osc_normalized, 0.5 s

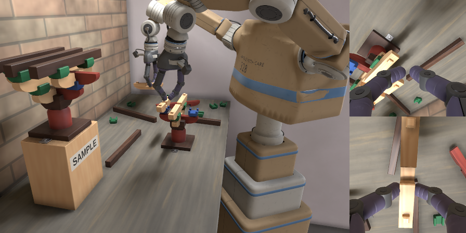R 411 -317 169, 0 0 -100, -65 -76 0, 12, tips 0 -15 145, 0 13 146. L 453 88 237, 6 -25 -97, 97 24 0, 4, tips 0 10 146, 0 -10 147. Base. Camera 673 848 487, -28 -88 -37, -95 30 1

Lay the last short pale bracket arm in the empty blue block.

[-0.044, 0.275, 0.108, 0.001, 0.011, 0.563, 0.99, 0.000, 0.000, 0.000, 0.000, 0.000, 0.000, 0.000, 0.000, 0.000, 0.000, 0.000, 0.000, 0.94, 0.000, 0.000, 0.000, 0.000, 0.000, 0.000, 0.000, 0.000, 0.000]
